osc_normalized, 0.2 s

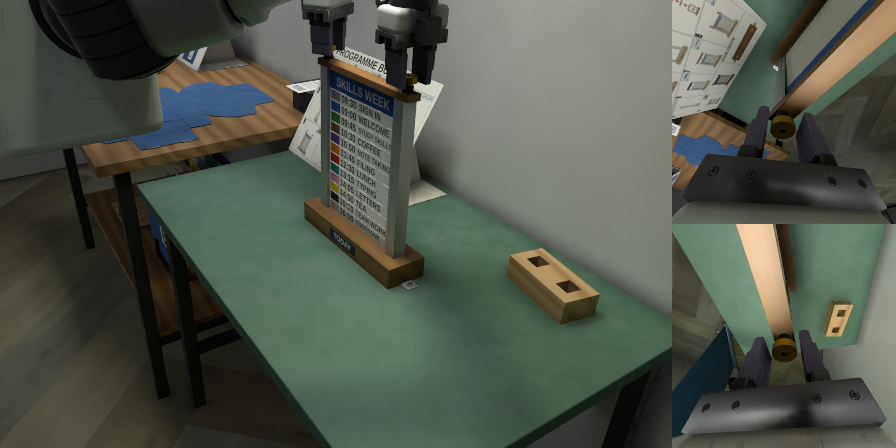R 475 -118 1086, 0 0 -100, 100 -2 0, 37. L 476 118 1086, 0 0 -100, -87 -49 0, 37. Camera -94 -813 1337, 46 73 -50, 85 -53 1

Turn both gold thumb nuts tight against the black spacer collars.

[0.000, 0.000, 0.000, 0.000, 0.001, 0.689, 0.21, 0.000, 0.000, 0.000, 0.000, 0.000, 0.690, 0.22]
